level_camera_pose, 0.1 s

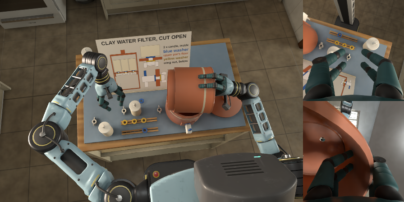R 177 776 335, -93 -37 2, 37 -93 -6, 0, tips 19 -7 128, 19 10 130, -19 9 130, -19 -7 129. L -164 917 301, 18 89 -41, -91 0 -40, 36, tips 18 26 131, 19 -27 131, -19 -26 131, -19 26 131. Base. Camera 1941, 0 95 32, 100 0 0
R544694334407463502537407494000t500500500i500500500m500500500r500500500 L459729325518589459409500460036t500500500i500500500m500500500r500500500 B500500500

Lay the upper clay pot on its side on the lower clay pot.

R544695334408462502538408494000t500518490i500470479m500471479r500530480 Lr500501500
